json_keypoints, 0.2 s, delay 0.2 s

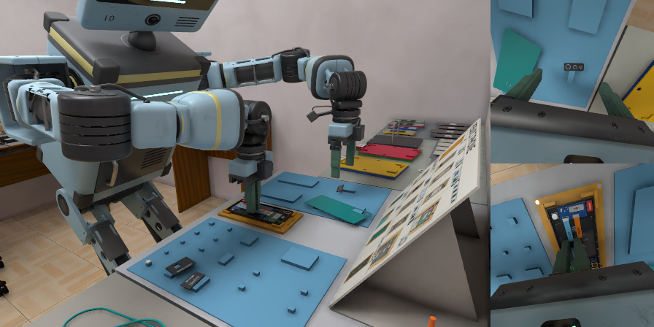R 471 -8 778, -1 0 -100, -1 100 0, 8. L 598 230 821, 0 0 -100, 0 100 0, 100. Base. Camera 855 -558 1098, -56 77 -31, 82 58 -5
{"right": {"points": [472.1, -8.7, 898.4, 470.8, -22.2, 778.3, 470.7, 5.7, 778.5]}, "left": {"points": [598.4, 230.5, 941.3, 598.1, 290.1, 821.2, 597.8, 170.6, 821.3]}, "base": [0.0, 0.0, 0.000]}

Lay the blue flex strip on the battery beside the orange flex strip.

{"right": {"points": [472.1, -8.7, 897.4, 470.8, -24.7, 777.3, 470.7, 8.2, 777.5]}, "left": {"points": [598.1, 230.5, 941.3, 598.0, 290.1, 821.2, 597.8, 170.6, 821.4]}}
